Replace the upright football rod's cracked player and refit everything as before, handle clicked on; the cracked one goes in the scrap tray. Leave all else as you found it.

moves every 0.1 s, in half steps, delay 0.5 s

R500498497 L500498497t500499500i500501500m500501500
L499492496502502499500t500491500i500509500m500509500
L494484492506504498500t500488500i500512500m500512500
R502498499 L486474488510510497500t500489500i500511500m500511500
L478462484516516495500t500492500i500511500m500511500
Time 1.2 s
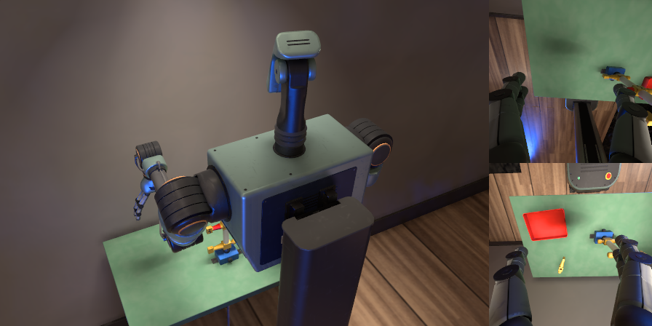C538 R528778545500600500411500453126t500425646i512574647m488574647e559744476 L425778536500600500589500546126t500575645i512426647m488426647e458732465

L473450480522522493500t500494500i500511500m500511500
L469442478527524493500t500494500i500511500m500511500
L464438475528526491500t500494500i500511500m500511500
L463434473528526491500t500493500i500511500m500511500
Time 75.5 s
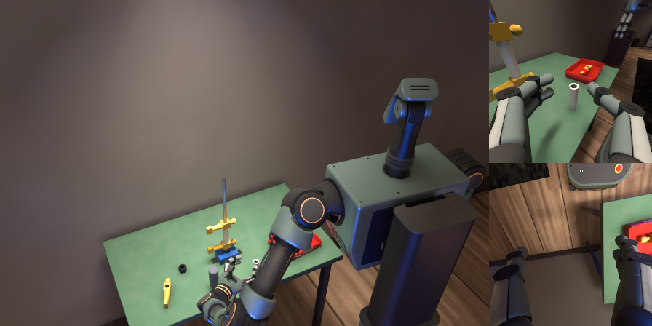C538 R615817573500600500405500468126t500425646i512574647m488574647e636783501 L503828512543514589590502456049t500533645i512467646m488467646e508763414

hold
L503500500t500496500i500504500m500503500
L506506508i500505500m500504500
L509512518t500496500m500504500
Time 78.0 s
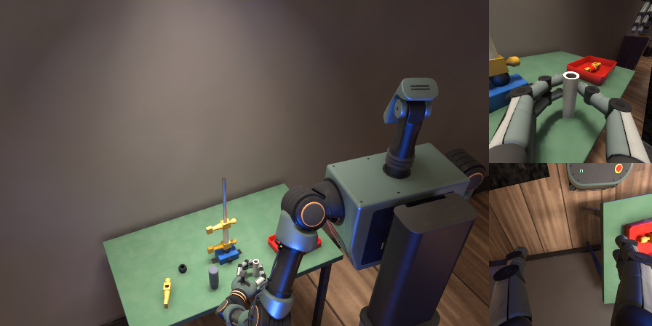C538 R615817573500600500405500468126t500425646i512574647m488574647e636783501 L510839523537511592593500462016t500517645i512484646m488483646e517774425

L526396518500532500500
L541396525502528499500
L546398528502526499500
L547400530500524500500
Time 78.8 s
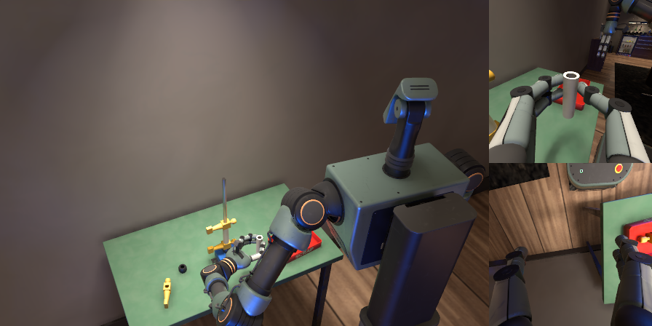C538 R615817573500600500405500468126t500425646i512574647m488574647e636783501 L515805527567511574574500433016t500517645i512484646m488483646e496759418

L519394536500518500500
L506390535500518500500
L488396534500516500500
L471400531502514499500
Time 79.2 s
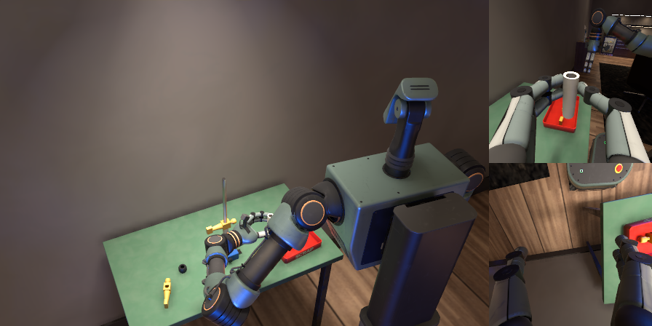C538 R615817573500600500405500468126t500425646i512574647m488574647e636783501 L522787533576511564564499423016t500517645i512484646m488483646e489755421

L450406527502512499500
L435412520500512497500
L419424515499512498500
L410438510500510500500
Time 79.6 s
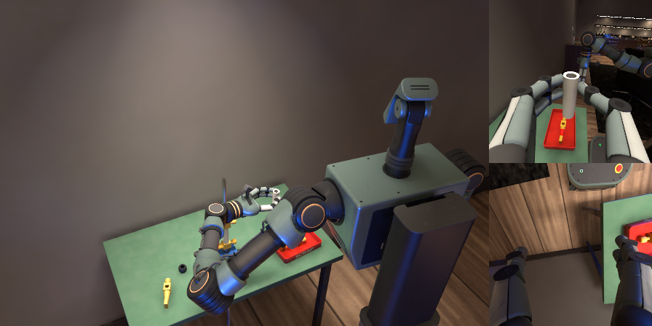C538 R615817573500600500405500468126t500425646i512574647m488574647e636783500 L524762542584512552553499415016t500517645i512484646m488483646e477748432

L401450504502508499500
L400460499502508499500
L403472497500508500500
L415486496500506500500
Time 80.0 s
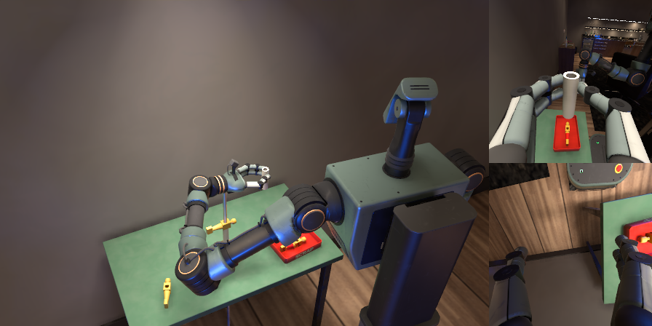C538 R615817573500600500405500468126t500425646i512574647m488574647e636783500 L511745546589511544545498411016t500517645i512484646m488483646e470742442

L440498497500506500500
L465506496500506500500
L489506498
hold
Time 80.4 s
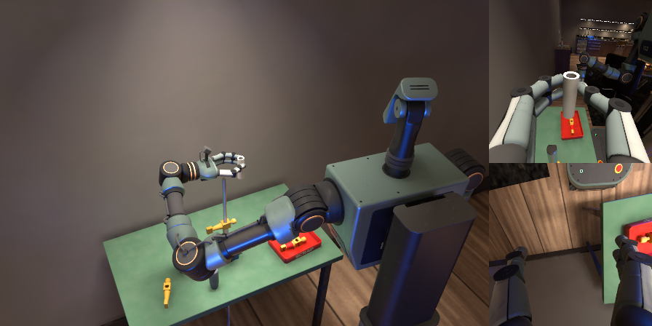C538 R615817573500600500405500468126t500425646i512574647m488574647e636783500 L492737547591511539540498408016t500517645i512484646m488483646e468742449

L503498498
hold
L503498498
L504502499501500502500
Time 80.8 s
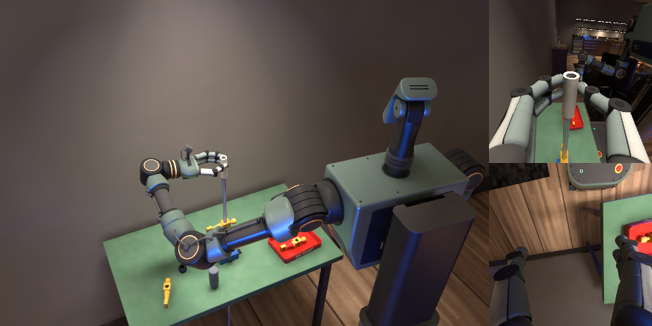C538 R615817573500600500405500468126t500425646i512574647m488574647e636783500 L480737546593511535536498407016t500517645i512484646m488483646e468744459

L506504498
L506508498
L503508498
L503510498
L503508498
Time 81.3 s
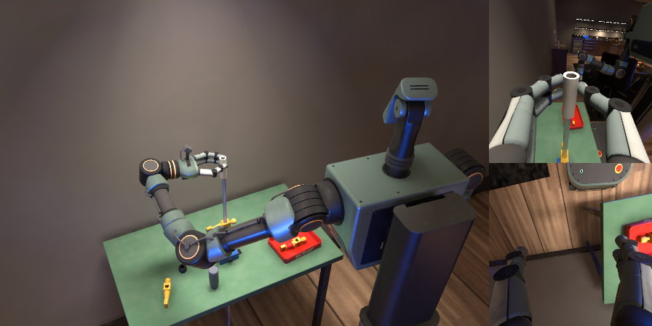C538 R615817573500600500405500468126t500425646i512574647m488574647e636783500 L481737546593511535536498407016t500517645i512484646m488483646e469744459

L504504499
hold
L503498498
hold
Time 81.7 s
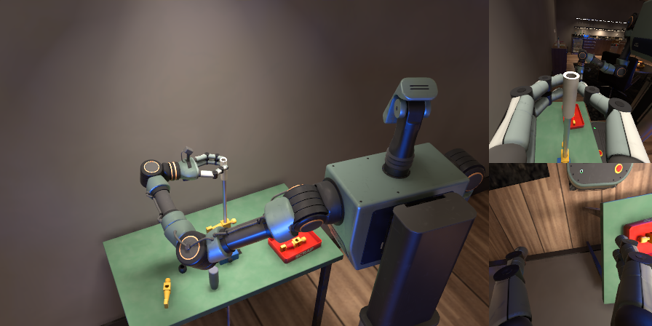C538 R615817573500600500405500468126t500425646i512574647m488574647e636783500 L481739546593511535536499407016t500517645i512484646m488483646e469745459

L502500499
L502510499501498502500
L503526498501496502500
L505550496500492500500
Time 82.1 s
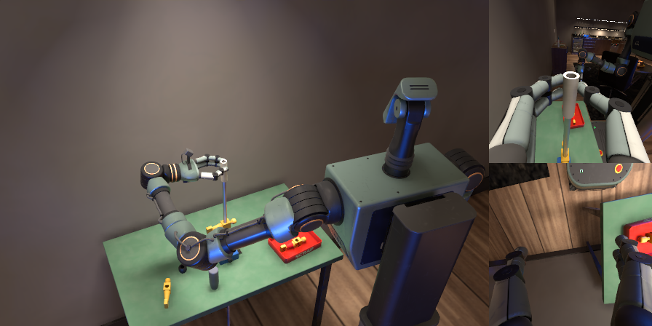C538 R615817573500600500405500468126t500425646i512574647m488574647e636783500 L481740546593511535536499407016t500517645i512484646m488483646e469745459

L505574496500488500500
L503590498500484500500
L503596498498484501500
L505602496498484501500
L505596496500484500500
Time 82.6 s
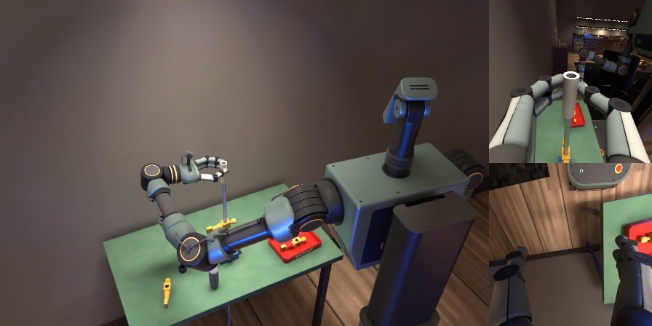C538 R615817573500600500405500468126t500425646i512574647m488574647e636783500 L481743546592512537537499407016t500517645i512484646m488483646e470746458

L505598496500484500500
L503590498501486502500
L503574498500488503500
L503552498498492501500
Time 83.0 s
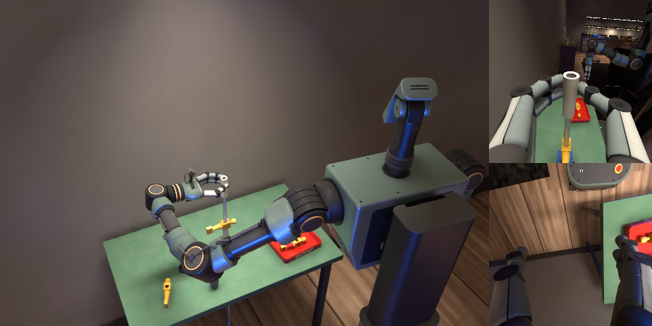C538 R615817573500600500405500468126t500425646i512574647m488574647e636783500 L481764546588512547547499412016t500517645i512484646m488483646e474752452

L503530498
L502518499
L502508499
hold
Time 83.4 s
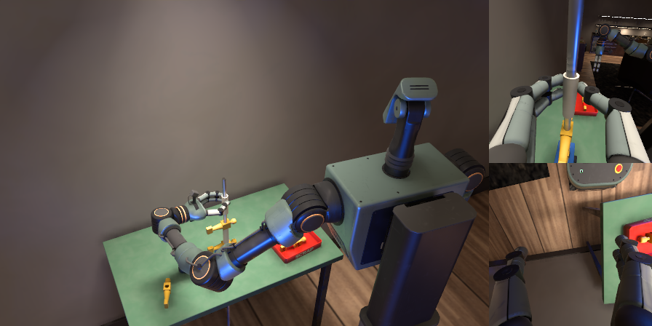C538 R615817573500600500405500468126t500425646i512574647m488574647e636783500 L481781546583511555556499417016t500517645i512484646m488483646e479758451

hold
L503498498500498500500t500493497i500506498m500505498
Lt500499500i500501500m500501500
Lt500501500i500498500m500499500
